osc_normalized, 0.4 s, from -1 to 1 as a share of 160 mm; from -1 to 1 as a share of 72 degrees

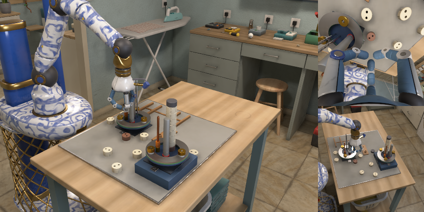R 465 75 977, -1 -1 -100, -6 -100 1, 13, tips 0 -15 132, 13 7 133, -13 7 133. Base. Camera 1228 -717 1538, -53 72 -45, 80 60 1

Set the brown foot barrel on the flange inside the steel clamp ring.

[-0.005, -0.002, 0.003, 0.001, 0.003, -0.004, 0.50, 0.000, -0.104, 0.063, 0.099, 0.065, 0.070, -0.099, 0.056, 0.066, 0.000, 0.000, 0.000]
